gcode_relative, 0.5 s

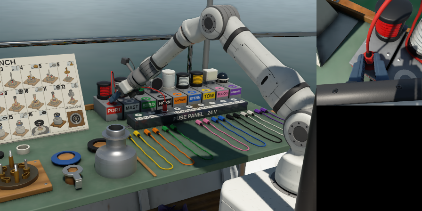R 826 228 939, 61 43 -67, 57 -82 0, 16. Camera -517 771 1429, 82 -46 -34, -48 -88 3

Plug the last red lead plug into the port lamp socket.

G91 G1 X-0.1 Y0.0 Z0.0 A0.0 B0.0 C0.0 S29.5
